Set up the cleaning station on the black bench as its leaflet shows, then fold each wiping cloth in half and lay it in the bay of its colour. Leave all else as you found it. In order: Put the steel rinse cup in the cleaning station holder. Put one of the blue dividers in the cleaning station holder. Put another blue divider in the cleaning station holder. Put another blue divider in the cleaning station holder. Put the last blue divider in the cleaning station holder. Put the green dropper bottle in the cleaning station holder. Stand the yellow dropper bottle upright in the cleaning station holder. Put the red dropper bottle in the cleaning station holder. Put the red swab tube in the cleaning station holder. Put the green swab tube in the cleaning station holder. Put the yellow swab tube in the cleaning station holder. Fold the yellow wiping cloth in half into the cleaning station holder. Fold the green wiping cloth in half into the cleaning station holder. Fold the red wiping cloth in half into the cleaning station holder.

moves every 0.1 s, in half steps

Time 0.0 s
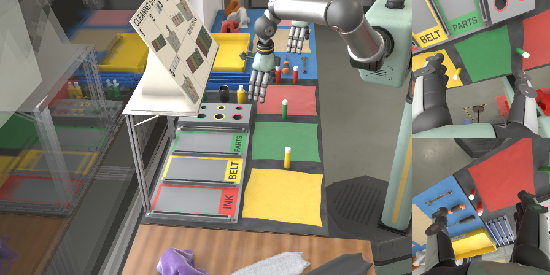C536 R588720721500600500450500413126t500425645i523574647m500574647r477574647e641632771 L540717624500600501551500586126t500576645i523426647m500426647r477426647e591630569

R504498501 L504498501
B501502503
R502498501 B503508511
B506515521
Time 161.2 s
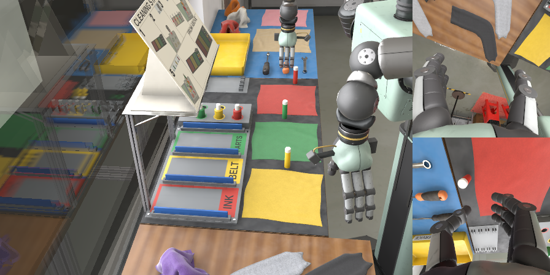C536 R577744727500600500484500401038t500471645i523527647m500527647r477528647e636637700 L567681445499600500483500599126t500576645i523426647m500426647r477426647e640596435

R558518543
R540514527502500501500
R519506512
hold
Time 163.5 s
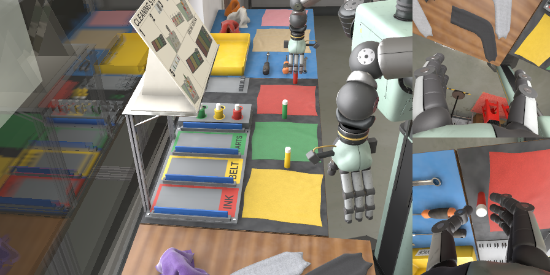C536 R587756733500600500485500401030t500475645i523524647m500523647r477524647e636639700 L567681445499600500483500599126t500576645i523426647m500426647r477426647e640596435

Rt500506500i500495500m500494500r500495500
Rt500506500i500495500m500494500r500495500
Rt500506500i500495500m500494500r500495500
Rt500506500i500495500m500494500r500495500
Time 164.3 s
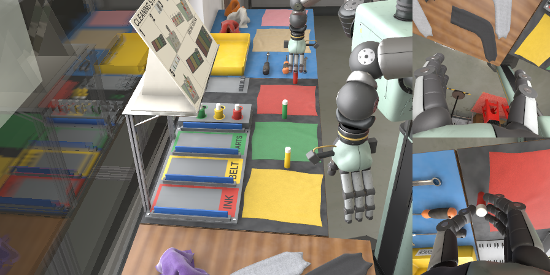C536 R587756733500600500485500401018t500482646i523512647m500517647r477513647e636639700 L567681445499600500483500599126t500576645i523426647m500426647r477426647e640596435

Ri500495500r500495500
Ri500495500r500495500
Ri500495500r500495500
Rt500504498i500499499m500497499r500499499
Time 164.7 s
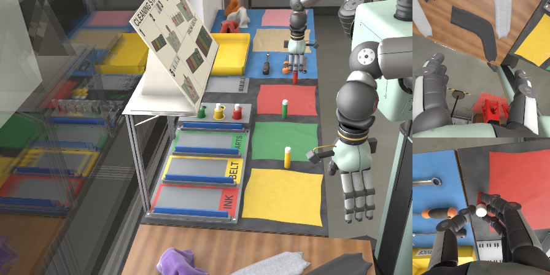C536 R587756733500600500485500401018t500481646i523506647m500517647r477507647e636639700 L567681445499600500483500599126t500576645i523426647m500426647r477426647e640596435

Rt500508497i500499498m500495498r500499498
Rt500512496i500497498m500493498r500498498
Rt500511496m500492497r500497499
Rt500509497m500491497
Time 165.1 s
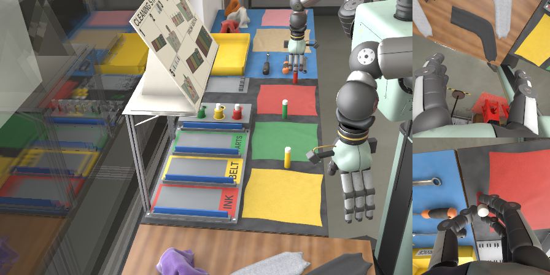C536 R587756733500600500485500401015t500486644i523504645m500519648r477505645e636639700 L567681445499600500483500599126t500576645i523426647m500426647r477426647e640596435

Rm500488496
Ri500499500
hold
R502496499
R502486499
R502472499
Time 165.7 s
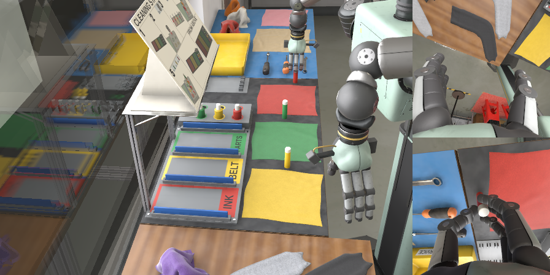C536 R587755733500600500485500401015t500486644i523502645m500519648r477503645e636639700 L566681445499600500483500599126t500576645i523426647m500426647r477426647e640596435

R501460496
R498452493e517486493
R484456485498500501500e509494497
R470464474
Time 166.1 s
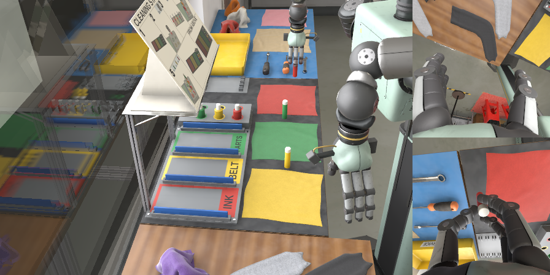C536 R585746731500600500485500401015t500486644i523502645m500519648r477503645e639636699 L567681445499600500483500599126t500576645i523426647m500426647r477426647e640595435

R455476461498500499500
R444488449496500499500
R436492443496500501500
R433492440496500501500
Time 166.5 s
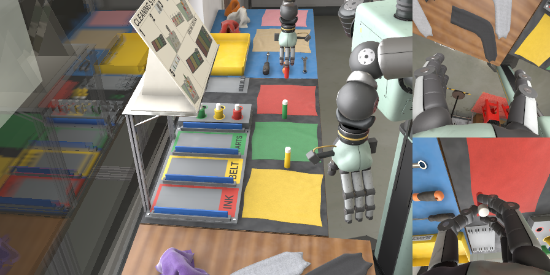C536 R573743721500600498485498401015t500486644i523502645m500519648r477503645e634637700 L566681445499600500483500599126t500576645i523426647m500426647r477426647e640595435

R433494440496500501500
R433494440496500501500t500507498m500486496r500499500e455526511
R433494440496500501500
R432492441496500501500
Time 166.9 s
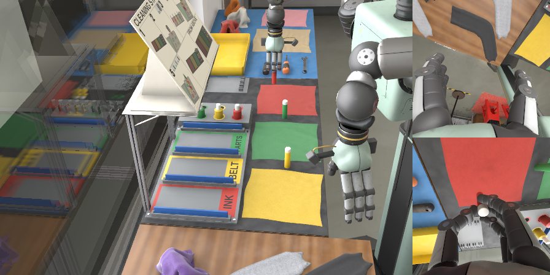C536 R558742708500600495485495401015t500486645i523502645m500518648r477503645e624641703 L566681445499600500483500599126t500576645i523426647m500426647r477426647e640595435

R433492440496500501500
R435494440496500501500e441516503
R433496440496500501500e439518502
R433496438496500501500
